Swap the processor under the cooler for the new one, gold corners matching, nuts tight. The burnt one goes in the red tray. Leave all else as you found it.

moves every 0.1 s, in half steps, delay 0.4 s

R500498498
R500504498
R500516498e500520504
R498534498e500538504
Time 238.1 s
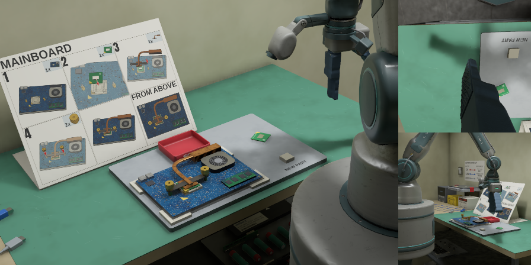C529 R570642533500600500404500473090e570502476

R498546498e500550504
R498548498e500550506
R500542498e500546504
R500530498e500540496
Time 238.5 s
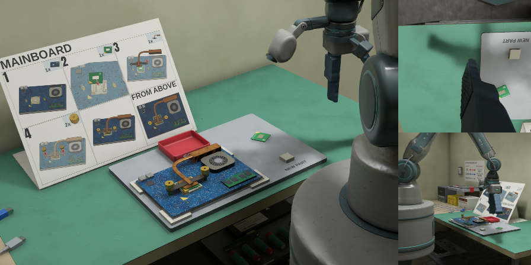C529 R571645533500600499404500473090e570503477

R500512498
hold
hold
hold
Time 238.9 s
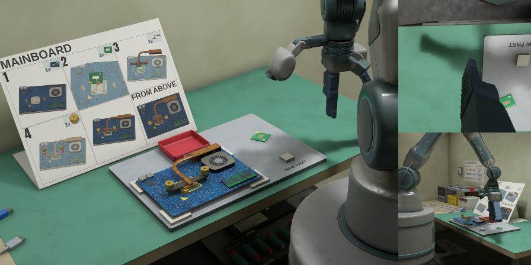C529 R570655533500600499404500473090e570513477

hold
R483498489500510500497
R461498478500522502490
R428498462500540504500
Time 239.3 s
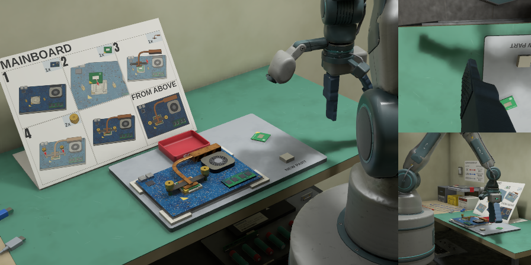C529 R570656533500600499404500473090e570515476

R404498451500554504492
R387498442500564506500
R379498440502568506492
R377500438502570508500
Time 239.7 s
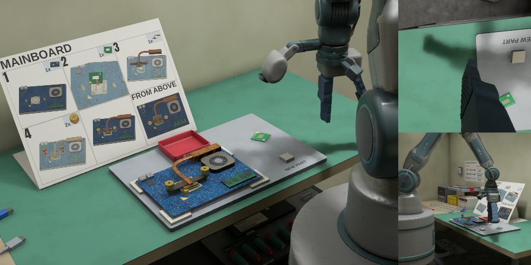C529 R565656531499600499401499483080e568514475

R377498440502570508492
R379498440504568508500
R381498440504568506492
R383498440504568506500
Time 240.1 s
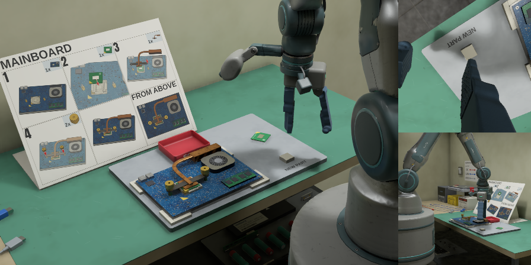C529 R542656520497600501404497529064e558512470

R385498442504568506492
R387498444506566506500
R391498445506564504493
R393498445504562504500
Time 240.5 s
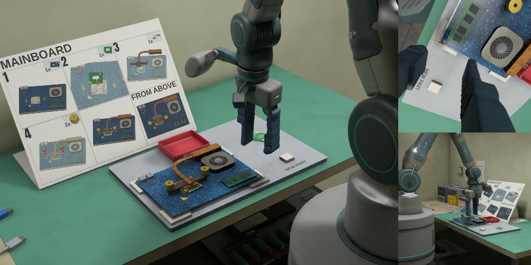C529 R518656509495600506430492571048e547510463

R395498445504562504500
R412498456504552502500
R438498467504536502500
R469498482502520502500
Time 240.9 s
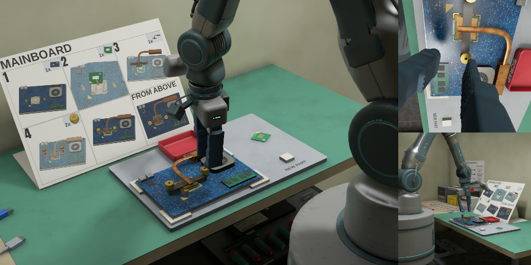C529 R495656498497599512470487594033e534511455

R490498492500508502497
hold
hold
hold
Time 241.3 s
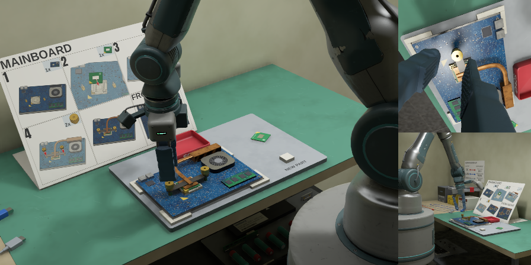C529 R478656490501599516502484599033e524514450

hold
hold
hold
R504496498
